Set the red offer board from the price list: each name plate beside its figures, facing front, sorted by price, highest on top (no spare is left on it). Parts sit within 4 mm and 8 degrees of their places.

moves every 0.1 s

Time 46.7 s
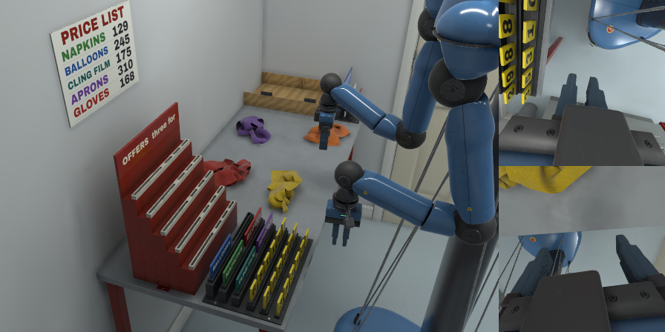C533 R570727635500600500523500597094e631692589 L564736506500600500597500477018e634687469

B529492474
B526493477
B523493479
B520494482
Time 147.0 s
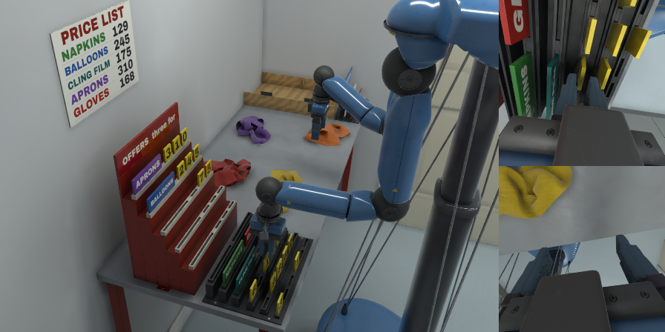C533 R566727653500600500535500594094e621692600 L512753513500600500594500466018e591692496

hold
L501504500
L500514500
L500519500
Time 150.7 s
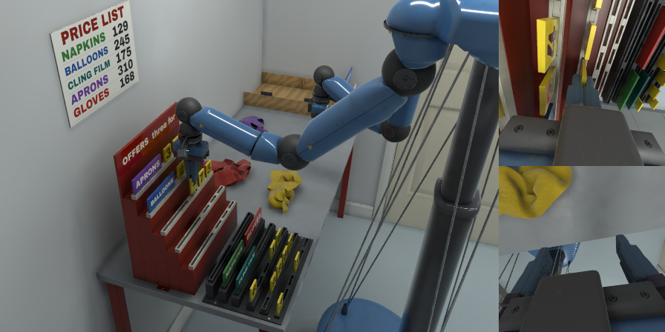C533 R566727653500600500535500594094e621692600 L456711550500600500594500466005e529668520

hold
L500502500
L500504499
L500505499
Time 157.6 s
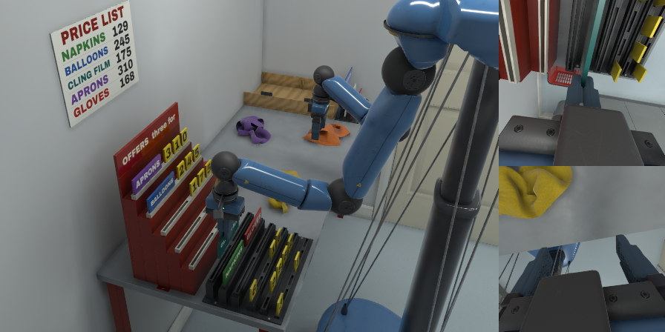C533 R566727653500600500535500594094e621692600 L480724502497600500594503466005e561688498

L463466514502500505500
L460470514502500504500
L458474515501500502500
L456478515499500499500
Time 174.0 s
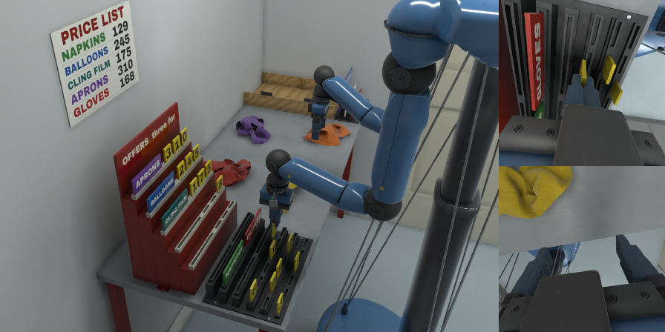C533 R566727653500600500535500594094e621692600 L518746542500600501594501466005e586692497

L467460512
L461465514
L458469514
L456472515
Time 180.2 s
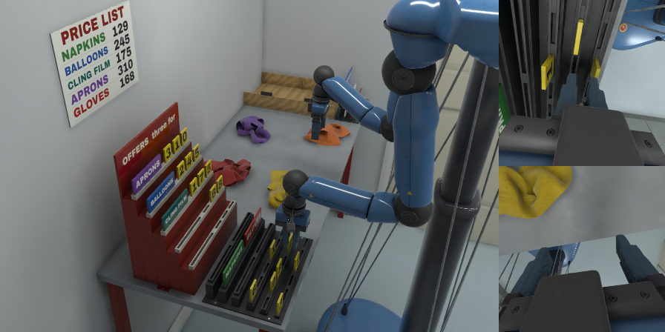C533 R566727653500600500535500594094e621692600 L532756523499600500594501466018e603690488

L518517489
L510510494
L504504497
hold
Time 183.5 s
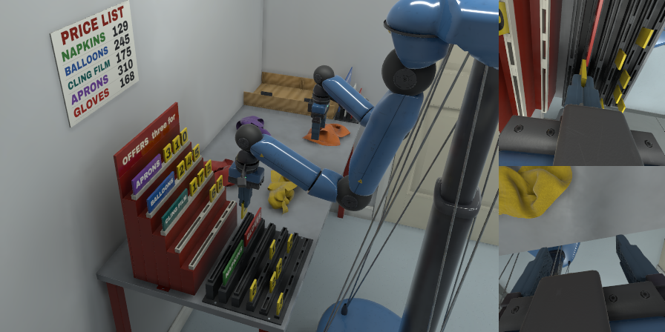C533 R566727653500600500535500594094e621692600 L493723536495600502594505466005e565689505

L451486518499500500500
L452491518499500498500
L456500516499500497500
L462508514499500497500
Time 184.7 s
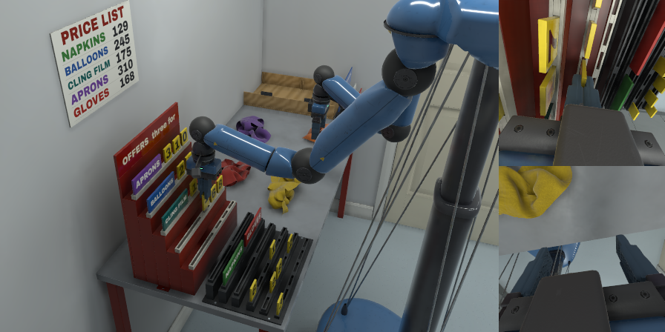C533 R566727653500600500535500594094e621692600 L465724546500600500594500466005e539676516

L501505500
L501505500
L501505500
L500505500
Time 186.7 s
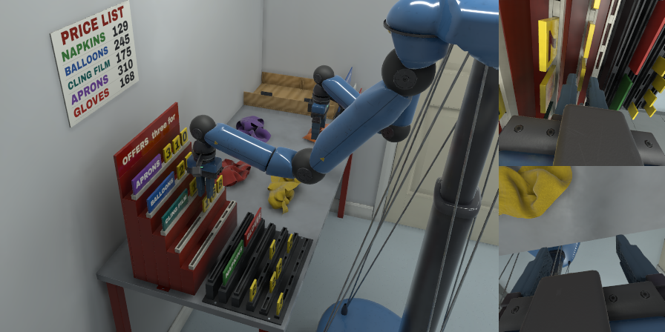C533 R566727653500600500535500594094e621692600 L466723546500600500594500466018e539677516

L515482498
L523498497
L530514496
L534526495
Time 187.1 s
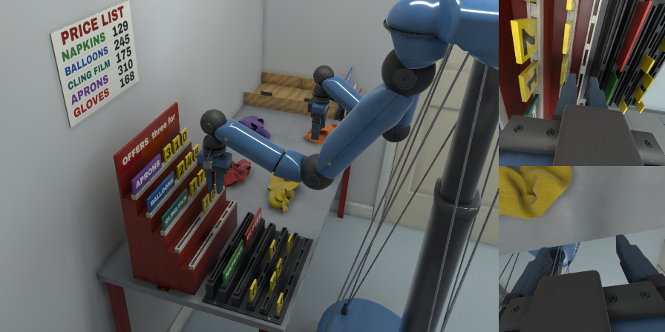C533 R566727653500600500535500594094e621692600 L475720545499600500594500466018e546681514

L535533495
L533536495
L532538496
L530536496
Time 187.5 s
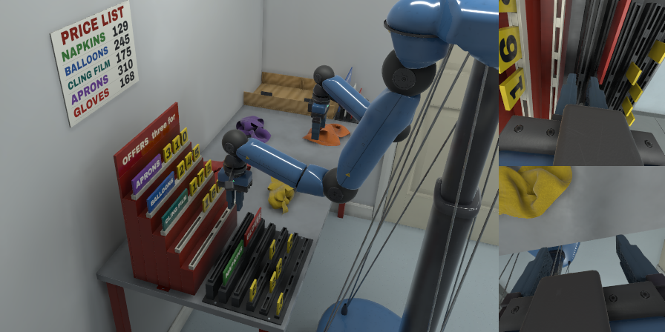C533 R566727653500600500535500594094e621692600 L488733543499600500594500466018e561688509

L527533496
L521525497
L515517498
L508508499
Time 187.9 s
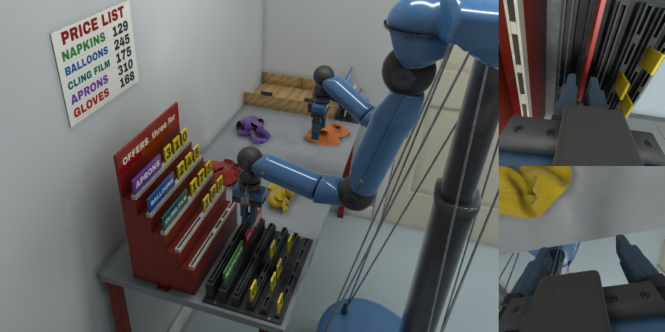C533 R566727653500600500535500594094e621692600 L499746542500600500594500466018e571690505

hold
hold
L499500500
hold
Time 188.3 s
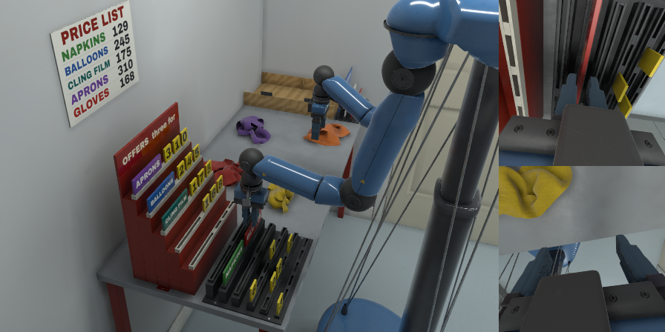C533 R566727653500600500535500594094e621692600 L500748541500600500594500466018e571691504

L500502500
L500512500
L500519499
L500514499
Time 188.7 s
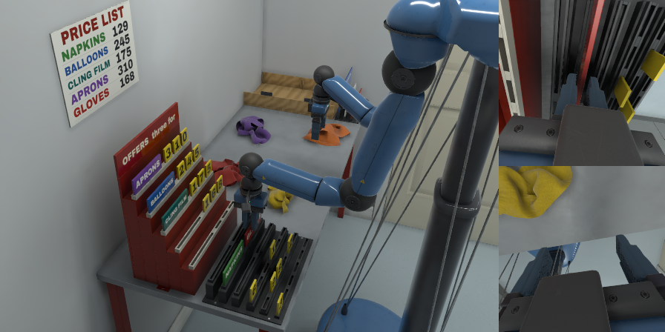C533 R566727653500600500535500594094e621692600 L500752541500600500594500466018e571691504

L500506500
L500502501
hold
hold
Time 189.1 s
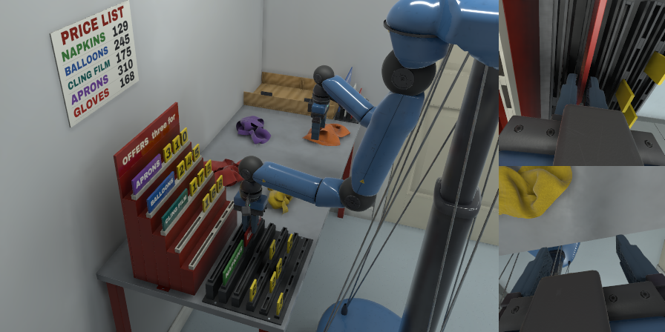C533 R566727653500600500535500594094e621692600 L500754542500600500594500466018e571691505

L500499499500500500482
hold
L500500500
hold
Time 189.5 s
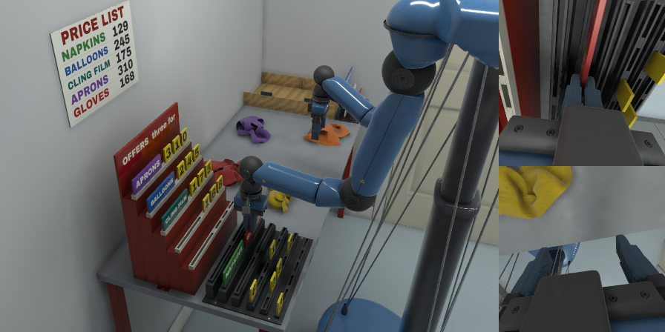C533 R566727653500600500535500594094e621692600 L500754541500600500594500466008e571691505

hold
hold
L500498500
L500492500
L499482499
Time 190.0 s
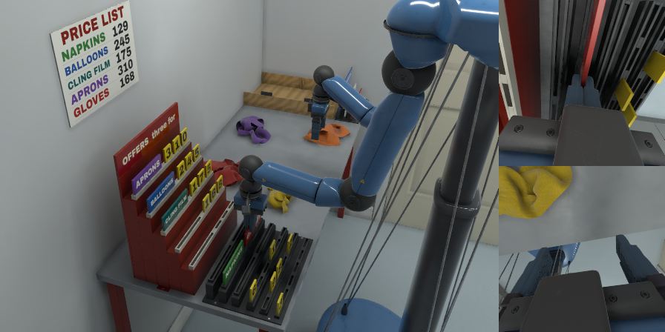C533 R566727653500600500535500594094e621692600 L500753541500600500594500466005e571691505

L497468498
L493457495
L486452491500500500500
L478453486500500501500
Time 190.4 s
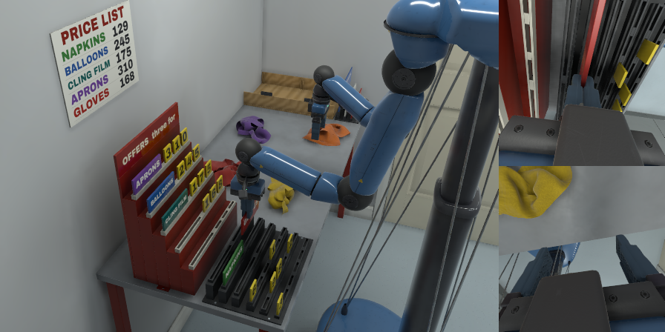C533 R566727653500600500535500594094e621692600 L498738540499600500594501466005e568690505

L472456481502500504500
L469460478503500507500
L465465475502500508500
L461470473502500507500
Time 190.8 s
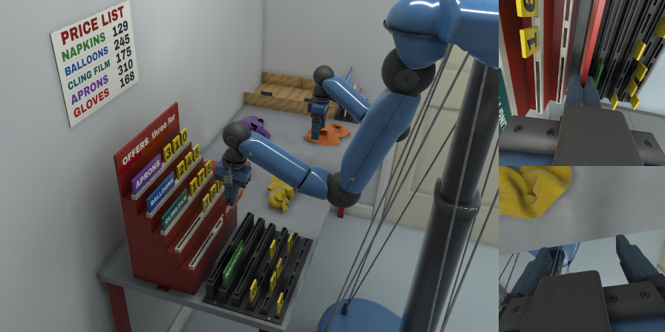C533 R566727653500600500535500594094e621692600 L483718530490599503593510466005e560688505

L459477473
L456485473500500500500
L455497474498500497500
L458508476497500495500
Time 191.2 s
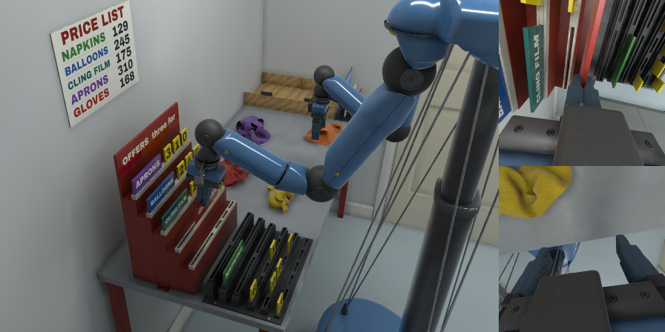C533 R566727653500600500535500594094e621692600 L466711519489599504593512466005e543681504

L467522481497500494500
L477530487498499494500
L489527495498499496500
L497518499499500498500
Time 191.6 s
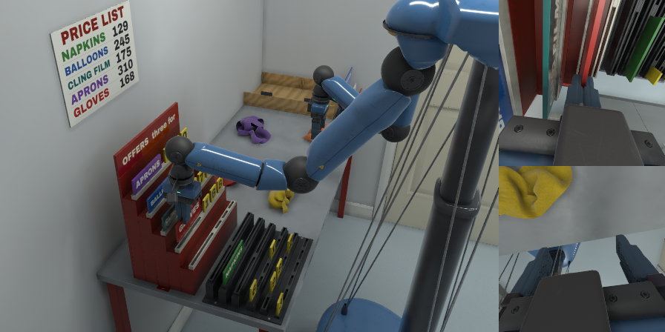C533 R565727653500600500535500594094e621692600 L453722511499600500594501466005e532674503

L501509501
hold
hold
L500500500
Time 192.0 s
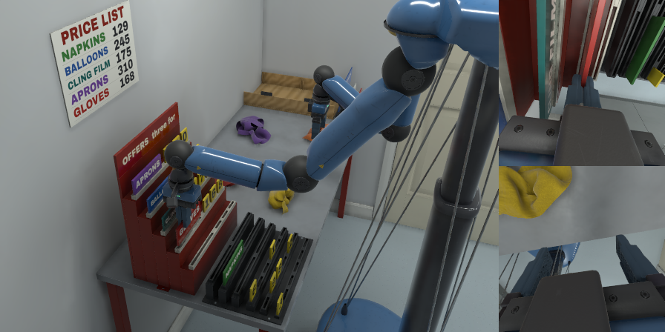C533 R566727653500600500535500594094e621692600 L453724512500600500594500466005e532674503

L500501500
L500502500
L500504500
L500505500
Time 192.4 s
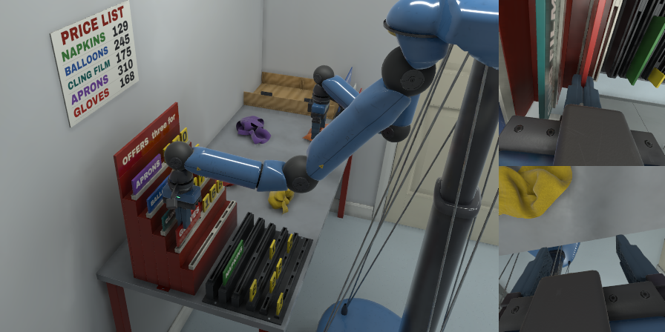C533 R566727653500600500535500594094e621692600 L453725512500600500594500466005e532674503

L500505500
L500505500
L500505500
L500505500
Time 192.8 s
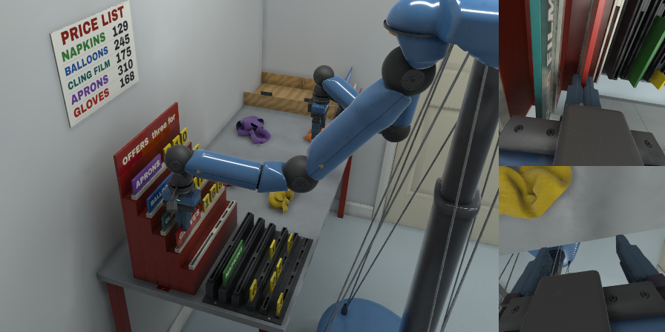C533 R566727653500600500535500594094e621692600 L453728512500600500594500466005e532674503

L500505500
L501504500
hold
L500500500
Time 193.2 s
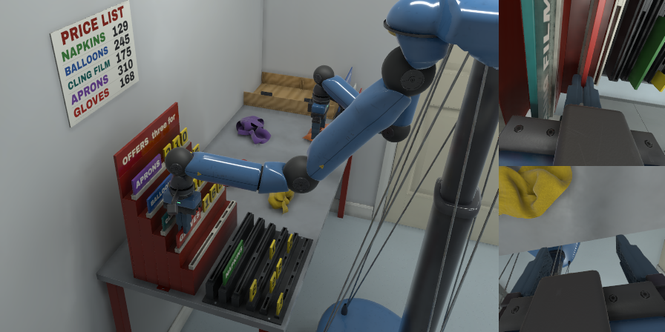C533 R566727653500600500535500594094e621692600 L453730512500600500594500466005e532675503

hold
hold
L500500500500500500513
hold
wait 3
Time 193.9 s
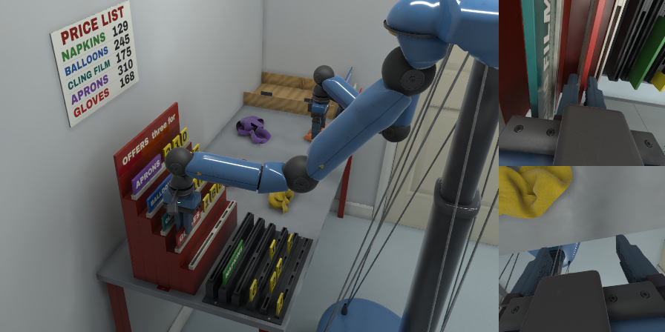C533 R566727653500600500535500594094e621692600 L453730512500600500594500466018e532674503

hold
L500498500
L500492500
L501483500
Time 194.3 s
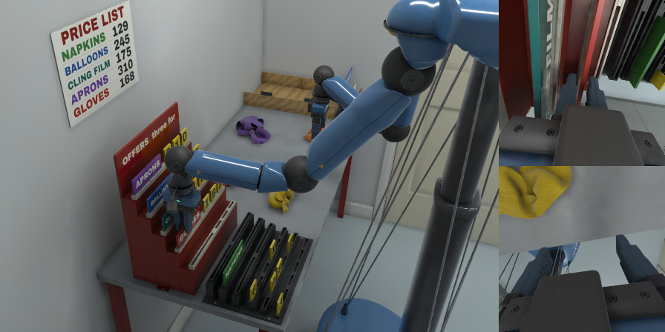C533 R566727653500600500535500594094e621692600 L453727512499600500594500466018e532674503

L503472500
L506467499500500501500
L514470496501500502500
L524480494501500503500
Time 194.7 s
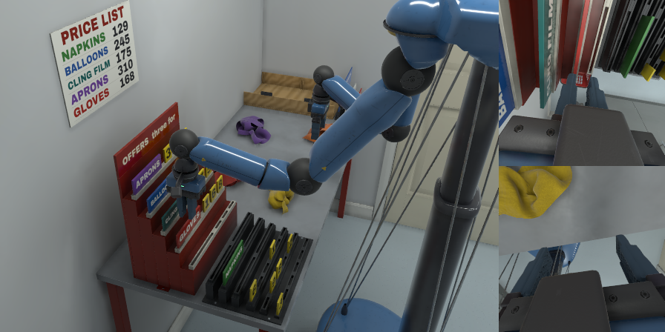C533 R566727653500600500535500594094e621692600 L457714511497600501594503466018e534676502

L533494491502500504500
L539507490501500503500
L542517489
L542524489499500498500
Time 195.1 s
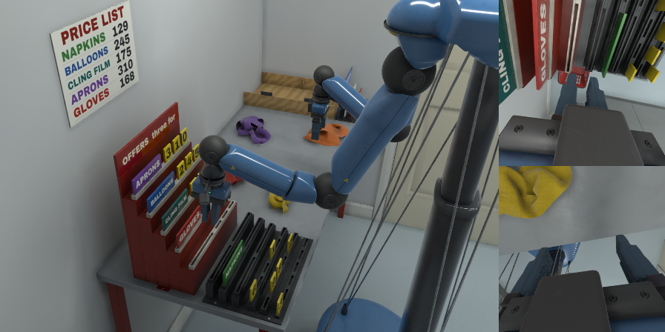C533 R566727653500600500535500594094e621692600 L474718506493600502594507466018e551685500

L540528489499500495500
L538530490498500494500
L537531491
L536531491
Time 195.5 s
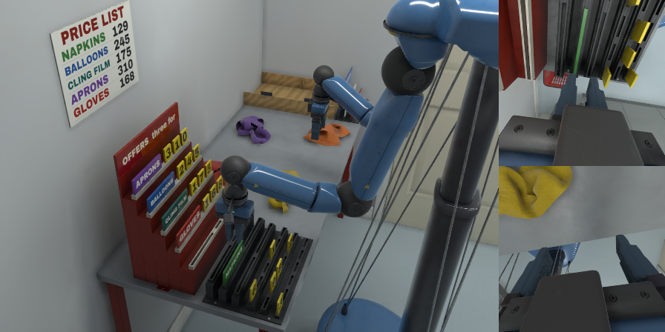C533 R565727653500600500535500594094e621692600 L491732502499600500594501466018e567690498

L536532490
L535532491
L535533491
L533532491
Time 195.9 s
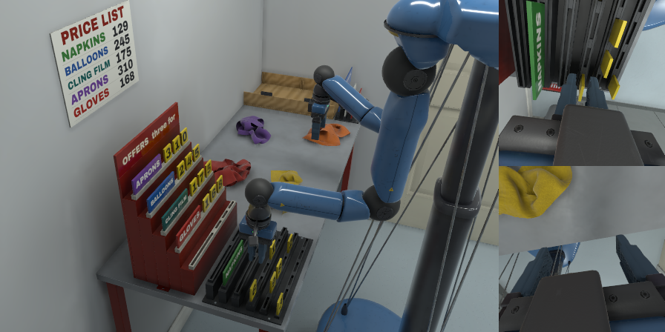C533 R566727653500600500535500594094e621692600 L505745498499600500594501466018e585692497

L530530492
L525525494
L517517496
L510509498
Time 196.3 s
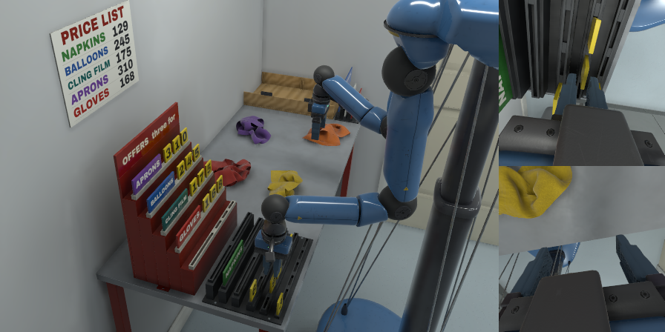C533 R566727653500600500535500594094e621692600 L516756495499600500594501466018e596692497

L504503499
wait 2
L500500500
hold
L500504500
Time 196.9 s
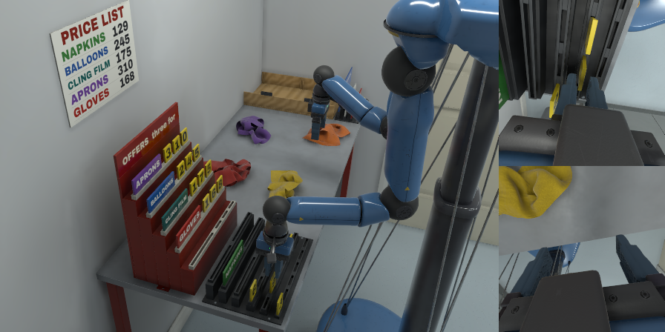C533 R566727653500600500535500594094e621692600 L517757495499600500594501466018e597691497

L500514499
L500519499500500499500
L500513500
L500505500
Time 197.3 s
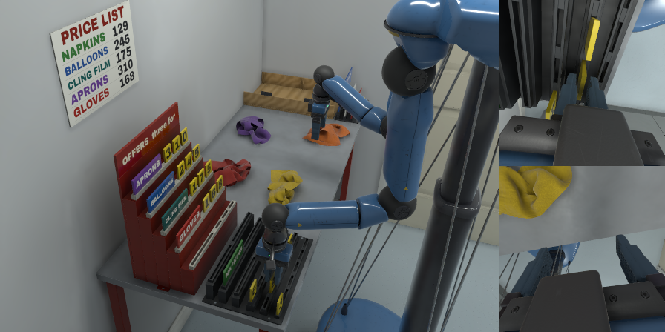C533 R566727653500600500535500594094e621692600 L517762495500600500594500466018e595692497

L500501500
hold
L500500500500500500482
hold
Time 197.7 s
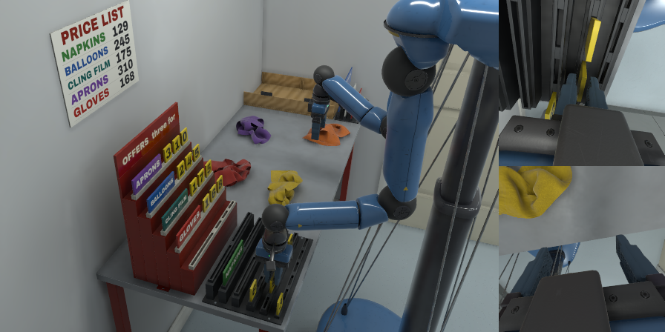C533 R566727653500600500535500594094e621692600 L517763495500600500594500466018e595692497

hold
hold
hold
hold
L501497500
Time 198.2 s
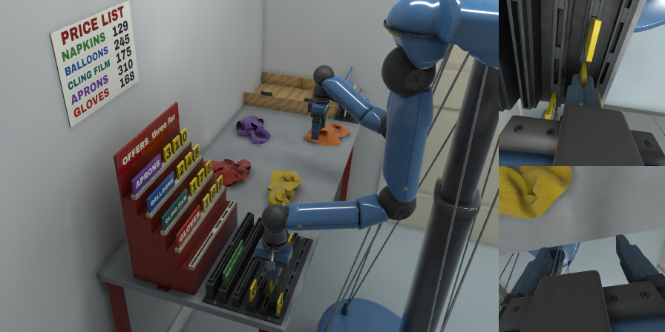C533 R566727653500600500535500594094e621692600 L517763495500600500594500466005e595692497

L501490500
L500481501
L499468502
L498457505
